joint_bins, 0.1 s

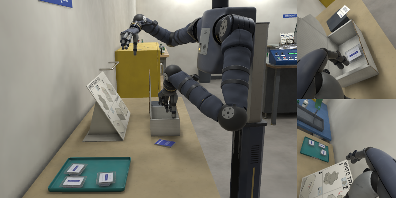R joints 45 74 -27 125 107 -57 -17, 440 -200 396, 17 30 -94, 47 81 35, 96, tips 15 -12 123, 23 106 124, 6 106 125, -10 40 66, -22 39 59. L joints 13 34 -45 134 52 -80 -25, 281 41 129, 0 0 -100, -2 100 0, 74, tips 15 -2 125, 24 -91 126, 7 -91 125, -10 -40 66, -22 -39 60. Torso joints 843. Base. Camera 520 1235 508, -11 -96 -25, -99 12 -3

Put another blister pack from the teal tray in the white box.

128 128 128 128 128 128 128 255 128 128 128 128 128 128 128 128 128 128 128 128 128 128 128 121 141 140 127 137 138 124 196 128 128 128 128 128 128 128 128 128 128 128 128 128 128 128 128 128 128 128
